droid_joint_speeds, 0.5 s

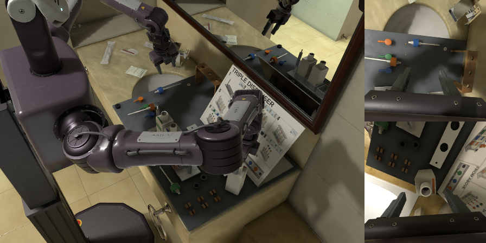R joints 109 42 -126 88 -68 14 -165, 535 -272 190, 0 0 -100, 87 50 0, 84. L joints 118 42 -129 103 -69 -2 57, 536 277 230, 23 19 -95, 97 -2 23, 60. Torso joints 786. Base. Camera 31 -716 1080, 35 58 -73, 87 -50 1

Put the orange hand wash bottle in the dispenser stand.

[-0.12, -0.03, -0.02, -0.05, 0.10, -0.06, 0.01, 0.24, 0.00, 0.00, 0.00, 0.00, 0.00, 0.00, 0.00, 0.45, 0.000, 0.000, 0.000, 0.000]
